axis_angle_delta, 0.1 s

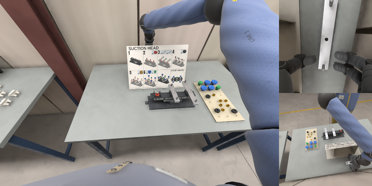R 944 62 33, 0 -1 -100, 97 23 0, 41, tips 0 -34 159, 15 30 160, -15 30 160. Base. Camera 135 10 575, 65 10 -76, 16 -99 0

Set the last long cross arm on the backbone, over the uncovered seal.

position: 0.0 0.0 -0.2; rotation: 0.03 0.03 -1.00 0.7; gripper: 3.7; thumb: 0.0 0.2 -0.1; index: 0.0 -0.2 -0.1; middle: 0.0 -0.1 -0.1
base: 0.0 0.0 0.0
